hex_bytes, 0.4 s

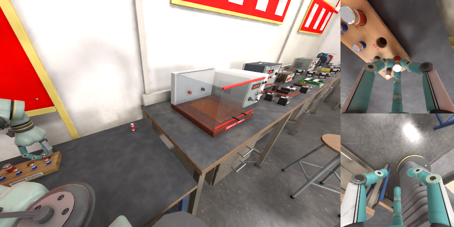R 416 354 82, 1 100 0, -67 0 -75, 50, tips 0 -33 146, 29 16 147, -28 17 147. L -599 448 388, 0 100 0, -41 0 91, 15, tips 0 16 146, 14 -8 146, -14 -8 146. Base. Head 40 30. Camera 1312, 0 50 86, 100 0 0

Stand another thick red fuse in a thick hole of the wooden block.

800800800800800800A6380080080080080080080080080080380383C800800800FF6800800800800800800800800800800800800800800
